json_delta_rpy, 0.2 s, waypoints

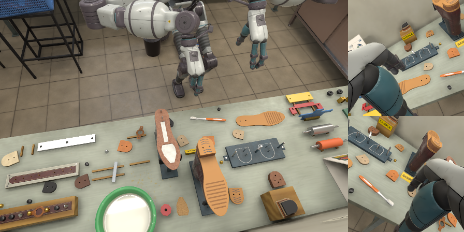R 695 -310 183, 0 0 -100, 99 -13 0, 75, tips 22 -10 153, 22 116 155, 9 54 93. L 692 -81 293, 0 0 -100, -100 0 0, 119, tips 22 14 152, 30 -130 154, 6 -130 154. Base. Camera 1236 -602 909, -47 18 -86, 31 95 3

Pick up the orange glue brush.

{"right": {"position": {"x": 12.8, "y": 7.8, "z": -21.0}, "rotation": {"roll": 0.0, "pitch": 0.0, "yaw": -2.5}, "grip": 0.50, "thumb": {"thumb_x": 0.0, "thumb_y": 12.0, "thumb_z": 1.0}, "index": {"index_x": 0.0, "index_y": -10.0, "index_z": 0.0}, "middle": {"middle_x": 0.0, "middle_y": -0.3, "middle_z": 0.4}}, "left": {"position": {"x": 0.3, "y": 0.0, "z": -0.2}}}
